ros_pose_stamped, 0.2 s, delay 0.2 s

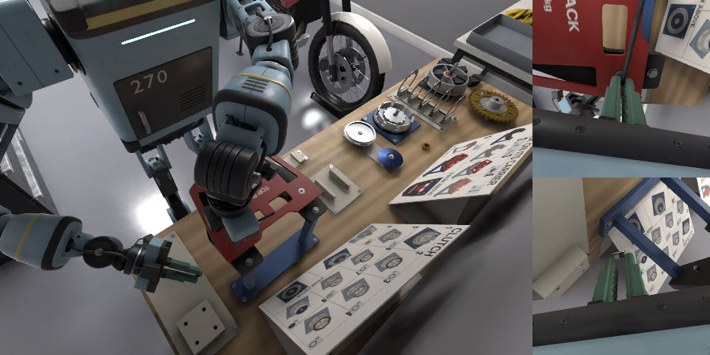R 481 -206 75, 71 63 -31, -37 71 60, 11. L 520 -105 254, 1 -1 -100, 98 -18 1, 4. Base. Camera 717 -216 771, -42 39 -82, 63 77 5
right_pose: {position: {x: 0.4805, y: -0.2065, z: 0.0747}, orientation: {x: -0.018, y: 0.809, z: 0.381, w: 0.448}}
right_gripper: {position: 0.0111}
left_pose: {position: {x: 0.5203, y: -0.1049, z: 0.2543}, orientation: {x: 0.766, y: 0.642, z: -0.001, w: 0.005}}
left_gripper: {position: 0.0045}
base: {forward: 0.0000, left: 0.0000, turn_left: 0.000}

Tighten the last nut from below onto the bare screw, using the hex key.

right_pose: {position: {x: 0.4622, y: -0.1823, z: 0.1062}, orientation: {x: 0.324, y: 0.695, z: 0.551, w: 0.329}}
right_gripper: {position: 0.0000}
left_pose: {position: {x: 0.5202, y: -0.1050, z: 0.2544}, orientation: {x: 0.767, y: 0.642, z: -0.001, w: 0.005}}
left_gripper: {position: 0.0000}
base: {forward: 0.0000, left: -0.0001, turn_left: 0.000}
